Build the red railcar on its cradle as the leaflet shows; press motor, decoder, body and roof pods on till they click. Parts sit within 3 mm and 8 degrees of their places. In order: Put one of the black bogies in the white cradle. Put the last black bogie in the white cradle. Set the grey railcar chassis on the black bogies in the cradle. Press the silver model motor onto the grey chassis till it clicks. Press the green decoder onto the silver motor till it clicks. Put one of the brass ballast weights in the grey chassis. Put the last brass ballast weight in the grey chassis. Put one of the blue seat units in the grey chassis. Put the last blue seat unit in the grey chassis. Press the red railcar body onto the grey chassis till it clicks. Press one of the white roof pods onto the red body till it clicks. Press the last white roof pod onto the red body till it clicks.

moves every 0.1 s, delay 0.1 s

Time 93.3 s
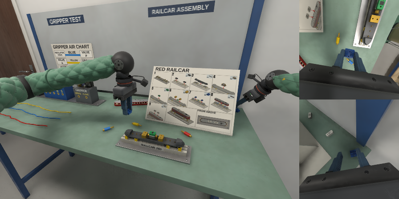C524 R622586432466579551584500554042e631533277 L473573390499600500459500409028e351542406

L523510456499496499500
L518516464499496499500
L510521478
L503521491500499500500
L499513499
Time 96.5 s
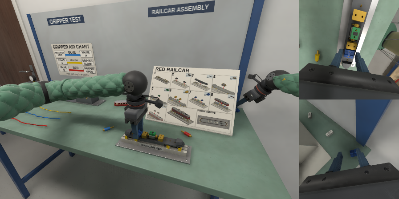C524 R622586432466579551584500554042e631533277 L484586370499600500466500406039e367551410

L499475505500490500500
L497483510500485500503e497491501
L497488515500482500500
L496492517500481500506
L496494518500480500500
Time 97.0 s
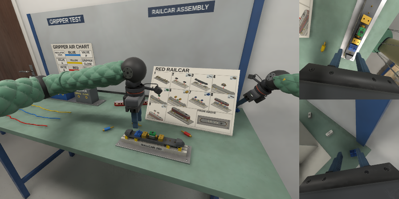C524 R622586432466579551584500554042e631533277 L484576375499600500484500401042e366545411

L496495518500481499503
L496496518500481499500
L496497518500481500500
L496497518500481500500
L497497519501481500500
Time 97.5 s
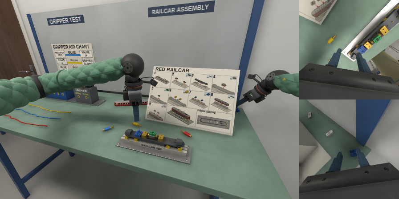C524 R622586432466579551584500554042e631533277 L482574384499600499519500402048e361544409

L497497519501481500500
L497498518500481500505
L496498518500481500500
L496498518500481500500e497500499
L496498518500481500497e497499499
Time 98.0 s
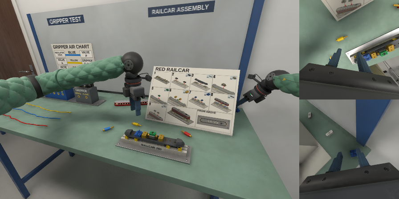C524 R622586432466579551584500554042e631533277 L480574394499600500551500414053e358544408

L496498518500481500500e497500499
L496499518501481499500e498501499
L497499518501481499500
L497499519500481500500
L497498519500481500500
